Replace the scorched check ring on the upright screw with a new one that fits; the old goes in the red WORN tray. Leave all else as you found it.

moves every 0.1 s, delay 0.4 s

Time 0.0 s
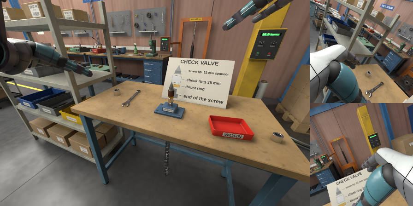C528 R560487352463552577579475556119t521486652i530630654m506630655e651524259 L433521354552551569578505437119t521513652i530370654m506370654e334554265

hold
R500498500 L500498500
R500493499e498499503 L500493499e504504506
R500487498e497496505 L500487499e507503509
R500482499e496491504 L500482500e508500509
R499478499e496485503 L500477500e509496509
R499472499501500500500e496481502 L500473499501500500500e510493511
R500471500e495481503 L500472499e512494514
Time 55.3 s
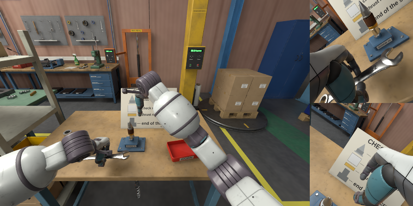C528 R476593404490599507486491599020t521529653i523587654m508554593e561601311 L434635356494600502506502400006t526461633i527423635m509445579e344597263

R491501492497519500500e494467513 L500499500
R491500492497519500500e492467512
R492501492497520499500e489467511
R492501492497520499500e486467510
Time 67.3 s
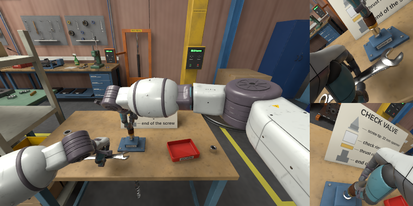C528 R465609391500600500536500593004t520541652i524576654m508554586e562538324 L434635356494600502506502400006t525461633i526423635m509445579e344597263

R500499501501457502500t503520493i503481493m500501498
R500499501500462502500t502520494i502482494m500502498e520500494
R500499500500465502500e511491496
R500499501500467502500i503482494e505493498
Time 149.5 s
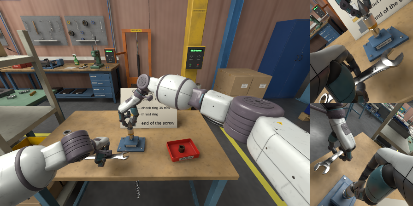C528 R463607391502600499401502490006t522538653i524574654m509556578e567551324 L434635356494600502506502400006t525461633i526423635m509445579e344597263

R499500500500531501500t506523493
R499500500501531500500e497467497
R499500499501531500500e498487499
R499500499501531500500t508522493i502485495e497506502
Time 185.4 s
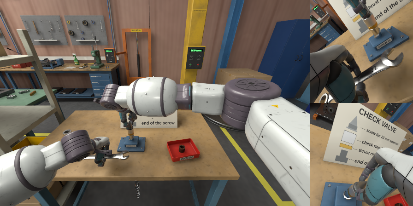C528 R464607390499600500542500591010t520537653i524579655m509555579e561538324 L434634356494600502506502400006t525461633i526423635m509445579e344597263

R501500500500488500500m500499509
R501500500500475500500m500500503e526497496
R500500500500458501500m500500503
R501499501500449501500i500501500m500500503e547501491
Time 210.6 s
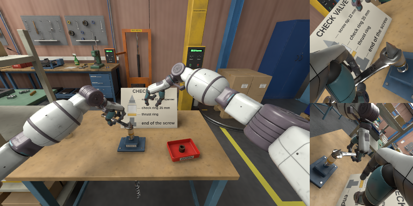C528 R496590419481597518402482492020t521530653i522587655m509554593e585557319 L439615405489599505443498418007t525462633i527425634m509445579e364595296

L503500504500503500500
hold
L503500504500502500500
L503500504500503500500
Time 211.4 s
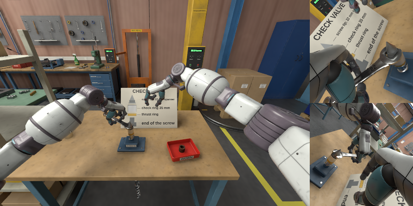C528 R496590419481597518402482492020t521530653i522587655m509554593e585557319 L440615407490599506437498422007t526463633i527425634m509445579e366595298

L503500504500502500500
L503500504500502500500
L504500504499502500500
L504500504499503500500
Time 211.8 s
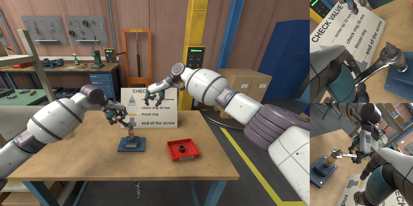C528 R496590419481597518402482492020t521530653i522587655m509554593e585557319 L440615408489599506434498425007t526463633i527425634m509445579e366595299

L504500504
L504500504500502500500
L504500504500503500500
L504500504
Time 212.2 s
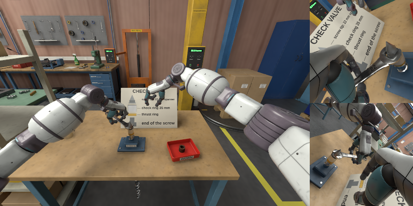C528 R496590419481597518402483492020t521530653i522587655m509554593e585557319 L441615408490599506432498427007t526463633i527425634m509445579e367595299

L504500504499502500500
L504500504500503501500
L504500504500503501500
L504500504500502500500
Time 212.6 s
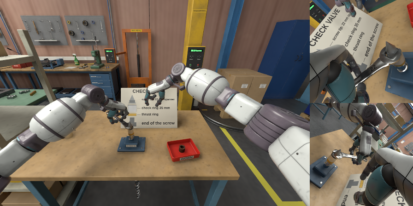C528 R496590419481597518402482492020t521530653i522587655m509554593e585557319 L442615409490599507429498430007t526463633i527425634m509445579e368595300

L504500504499502500500
L504500504499503500500
L504500504
L504500504500502500500
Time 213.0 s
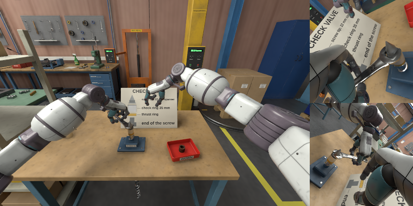C528 R496590419481597518402482492020t521530653i522587655m509554593e585557319 L442615410490599508427498432007t526463633i527425634m509445579e369595301

L501500500
Lt499487495
Lt499487495
hold
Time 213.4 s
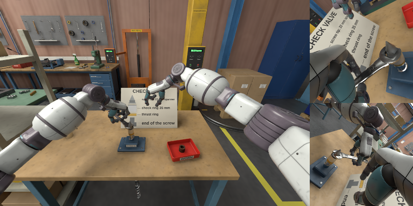C528 R496590419481597518402483492020t521530653i522587655m509554593e585557319 L443615410491599507424498435008t526464633i527426634m509445579e370595302

hold
hold
L501500501499499500500
L500499500499498500500
L499499499500496501500
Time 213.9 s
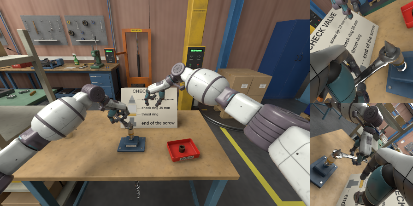C528 R496590419481597518402482492020t521530653i522587655m509554593e585557319 L442615410491599508424498435007t526463633i527425634m509445579e369595301

L498499498500496501500
L499498498500497500500
L499497499500498500500
L499497499
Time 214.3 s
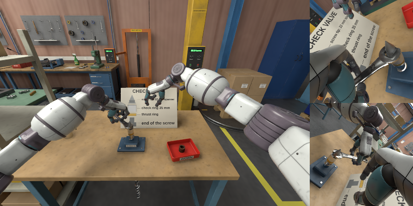C528 R496590419481597518402482492020t521530653i522587655m509554593e585557319 L442615410491599507425498434007t526462633i527424634m509445579e369595301

hold
hold
hold
hold
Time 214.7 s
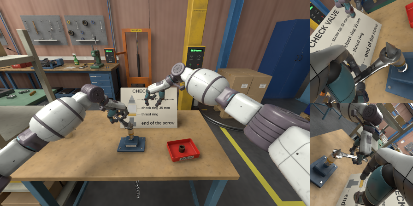C528 R496590419481597518402482492020t521530653i522587655m509554593e585557319 L441615409490599507428498431006t525461632i526423635m509445579e368595300

L498500501
L496500502
L495499503
L495499503
L495499504
L494499504
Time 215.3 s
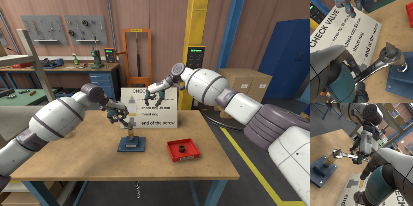C528 R496590419481597518402482492020t521530653i522587655m509554593e584557319 L441614409490599507428498431006t525461632i526423635m509445579e368594300

L495499503
L495499503
L495500503
L495499503
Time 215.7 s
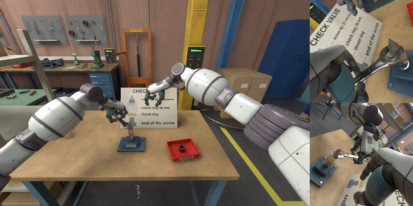C528 R496590419481597518402482492020t521530653i522587655m509554593e584557319 L439614410490599507428498431006t525461632i526423635m509445579e367594300

hold
Lt501491497i502509496
hold
hold
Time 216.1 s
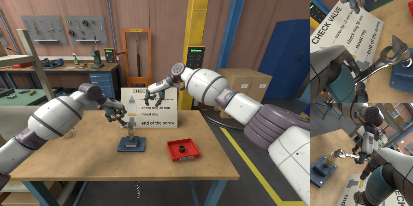C528 R496590419481597518402482492020t521530653i522587655m509554593e584557319 L437614412490599507428498431006t524460632i526423635m509445579e367594300

L491499504
L480500508500502500500
L467505508500506499500
L459512503499512499500
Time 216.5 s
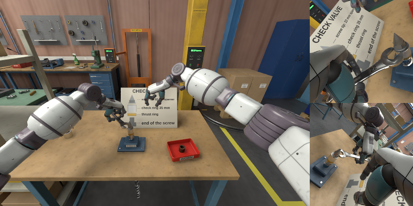C528 R496590419481597518402482492020t521530653i522587655m509554593e585557319 L436614412490599507428498431006t524461632i527423635m509445579e367594300

L454518497500516499500
L455521493500518499500
L456523491500518499500
L457522492500518499500
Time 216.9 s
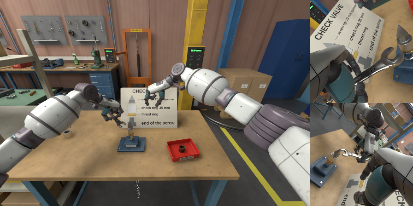C528 R496590419481597518402482492020t521530653i522587655m509554593e584556319 L429615414490599507425498433006t524460633i527423635m509445579e366593299

L456523492500518499500
L456523492501518499500
L459523492501518499500
L463523493500516500500
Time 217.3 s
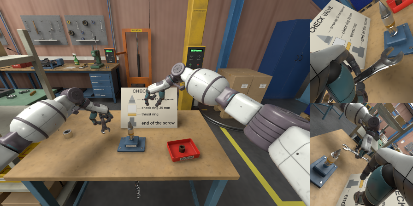C528 R496590419481597518402482492020t521530653i522587655m509554593e585557319 L411623412494599509412499453006t524461633i527423635m509445579e361593294

L473524495500511501500
L484524497500507501500
L494520498
L498514499
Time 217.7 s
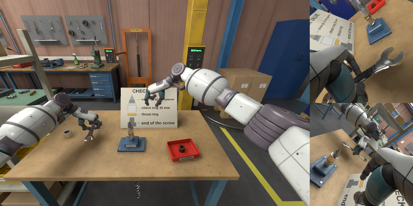C528 R496590419481597518402482492020t521530653i522587655m509554593e585557319 L394633409499599512403502477006t524461633i527423635m509445579e359593291

L500507500
hold
hold
Lt502490496
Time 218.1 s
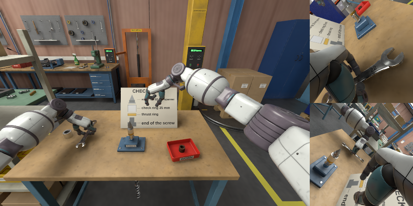C528 R496590419481597518402482492020t521530653i522587655m509554593e585557319 L386643407501599512401502489006t524461633i527423635m509445579e361595292

hold
L500500499
L500501498
L500501497500499500500
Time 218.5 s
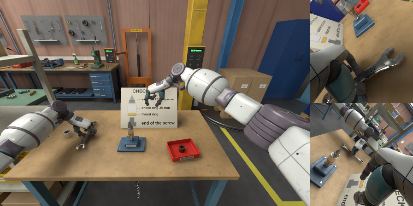C528 R496590419481597518402482492020t521530653i522587655m509554593e585556319 L386645408500599512401502489006t524461633i527423635m509445579e361595292

L500501497e496498496
L500502498e497498498
L500502499
L500503500
